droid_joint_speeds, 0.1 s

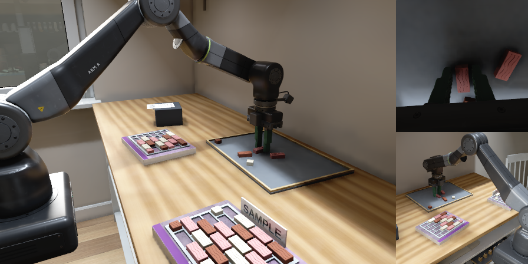R joints -5 63 50 0 67 1, 737 -10 24, 0 0 -100, 6 -100 0, 28. Torso joints 394. Base. Camera 191 -702 370, 40 86 -32, 90 -43 -2

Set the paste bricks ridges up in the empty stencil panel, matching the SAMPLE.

[0.00, 0.00, 0.00, 0.00, 0.00, 0.00, 1.00, 0.000, 0.000, 0.000, 0.00]
